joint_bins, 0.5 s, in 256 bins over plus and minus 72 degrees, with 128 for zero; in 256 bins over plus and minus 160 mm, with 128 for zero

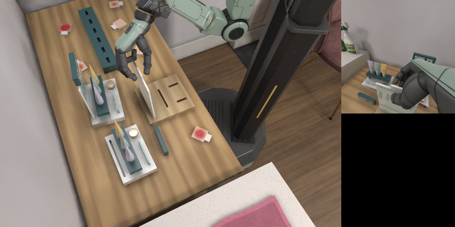R joints -17 -3 134 31 -95 11, 403 261 225, -27 42 -87, 87 50 -2, 26, tips 19 34 149, 31 79 150, 9 79 150, -13 48 80. Torso joints 717. Base. Camera 249 795 934, 5 -48 -88, -100 -10 0

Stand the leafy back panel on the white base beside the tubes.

128 128 128 128 128 128 50 128 131 128 128 126 128 128 126 128 128 128 128 128 128 128 128
